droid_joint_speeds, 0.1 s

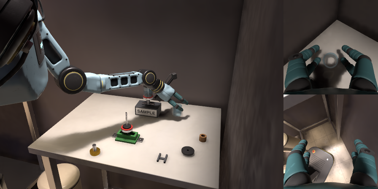R joints -41 14 -2 104 47 -33 45, 281 -193 818, 49 38 -78, 46 -88 -14, 112, tips 19 -66 131, 19 66 131, -19 66 131, -19 -66 131. L joints 19 -3 11 67 5 -38 74, 646 268 922, 74 -1 -67, -1 -100 0, 54, tips 19 35 131, 19 -35 131, -19 -35 131, -19 35 131. Torso joints 889. Base. Camera 139 -546 1401, 34 84 -42, 93 -38 -2

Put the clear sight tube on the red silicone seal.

[0.00, 0.00, 0.00, 0.00, 0.00, 0.00, 0.00, 0.00, 0.000, 0.000, 0.000, 0.000, 0.000, 0.000, 0.000, 0.000, 0.000, 0.000, 0.000, 0.000, 0.02, 0.00, 0.00, -0.05, 0.01, 0.04, -0.01, 0.72, 0.000, -0.035, 0.000, 0.000, 0.034, 0.000, 0.000, 0.034, 0.000, 0.000, -0.034, 0.000, 0.000, 0.000, 0.000, 0.00]
